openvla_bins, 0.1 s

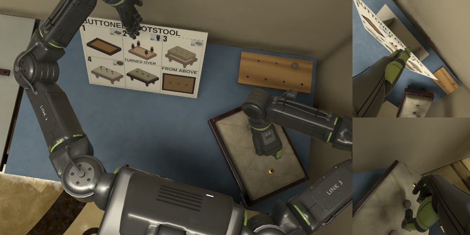R 284 79 1039, 6 15 99, 45 88 -16, 22, tips 16 21 106, 17 73 107, 6 44 74, -10 40 66, -21 39 60. L -49 -281 910, 88 23 42, 44 -3 -90, 30, tips 55 -104 75, 27 -144 97, 4 -154 102, -18 -145 98, -40 -123 85. Base. Camera 1236, 0 -18 -98

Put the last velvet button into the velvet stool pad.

130 123 129 131 132 142 60 128 128 128 128 128 128 128 128 128 128 128 128 128 128 128 128 128 128 128 128 128 80 128 128 128 128 128 128 128 128 128 128 128 128 128 128 128 128 128 128
